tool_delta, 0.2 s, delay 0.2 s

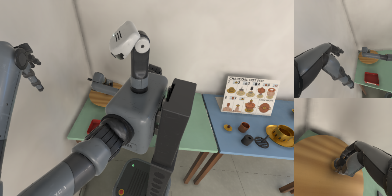R -297 826 982, 1 100 1, 34 -1 94, 30, tips 17 23 124, 26 69 125, 6 70 125, -13 40 66. L -355 297 414, 11 94 31, 50 21 -84, 96, tips 17 13 122, 29 -106 123, 6 -107 125, -18 -107 121. Base. Camera 1678, 3 68 73, 100 -5 0

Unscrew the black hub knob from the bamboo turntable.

R500500500500500500482t501514496i499493498m500493498r500500497 L500500500t500500500 B500500500
